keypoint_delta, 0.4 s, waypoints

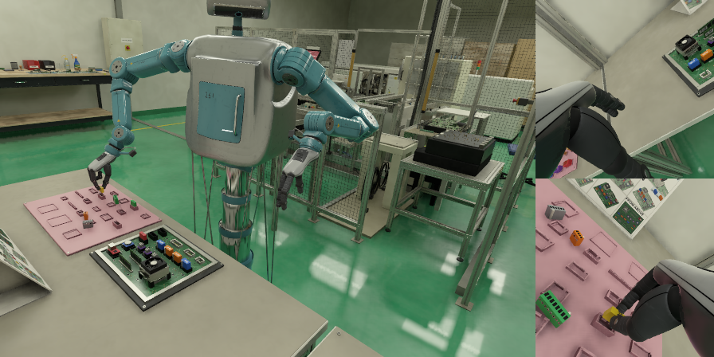R -634 569 1206, -4 100 -3, -71 -5 -70, 0, tips 15 37 124, 16 56 125, 7 44 64. L 90 392 836, 0 100 0, 53 0 85, 96, tips 15 12 123, 21 -106 124, 4 -106 125. Base. Camera 622, 2 38 93, 100 -6 0

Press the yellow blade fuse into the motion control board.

R552484450504501504497500498t501511496i502488496m500501498 L500500500 B500500500
